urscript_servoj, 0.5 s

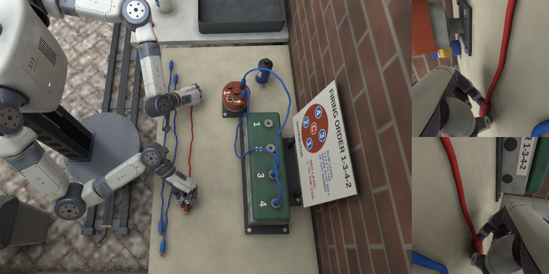R joints 19 33 -24 104 -18 -87 6, 563 -406 14, -2 -76 -65, 100 -3 1, 4, tips 15 34 123, 16 62 124, 7 43 65, -10 41 59, -21 40 53. L joints 80 -1 -112 77 38 -104 66, 577 49 14, 2 77 -64, -100 3 0, 6, tips 15 -32 125, 15 -62 126, 6 -43 74, -9 -40 66, -22 -39 59. Torso joints 623. Base. Camera 666 -543 1031, -3 36 -93, 100 0 -3
servoj([0.3361, 0.5730, -0.4182, 1.8134, -0.3108, -1.5110, 0.1059]) # right
rq_move(245) # right
set_thumb([0.015, 0.034, 0.123]) # right
set_index([0.016, 0.062, 0.124]) # right
set_middle([0.007, 0.043, 0.065]) # right
set_ring([-0.010, 0.041, 0.059]) # right
set_little([-0.021, 0.040, 0.053]) # right
servoj([1.4017, -0.0234, -1.9555, 1.3407, 0.6713, -1.8234, 1.1473]) # left
rq_move(240) # left
set_thumb([0.015, -0.032, 0.125]) # left
set_index([0.015, -0.062, 0.126]) # left
set_middle([0.006, -0.043, 0.074]) # left
set_ring([-0.009, -0.040, 0.066]) # left
set_little([-0.022, -0.039, 0.059]) # left
set_torso([0.623])
set_base([0.000, 0.000, 0.0000])

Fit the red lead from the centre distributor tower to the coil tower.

rq_move(255) # right
set_thumb([0.016, 0.042, 0.121]) # right
set_index([0.017, 0.053, 0.122]) # right
set_middle([0.007, 0.045, 0.063]) # right
set_ring([-0.010, 0.042, 0.056]) # right
set_little([-0.021, 0.041, 0.051]) # right
rq_move(255) # left
set_thumb([0.018, -0.061, 0.113]) # left
set_index([0.021, -0.035, 0.114]) # left
set_middle([0.006, -0.043, 0.071]) # left
set_ring([-0.009, -0.040, 0.062]) # left
set_little([-0.021, -0.039, 0.056]) # left
set_base([0.000, 0.000, -0.0003])
